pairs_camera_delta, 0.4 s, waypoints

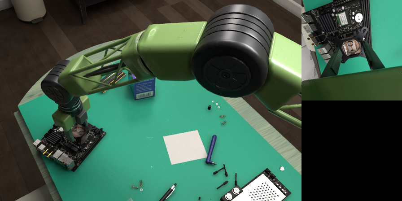R -237 102 987, -3 62 78, 53 -65 54, 57. Base. Camera 884, 2 -63 -78

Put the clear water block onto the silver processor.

position x=+0 y=+9 z=+11 grip=-10 | base forward=+0 left=+0 turn_left=+0.0
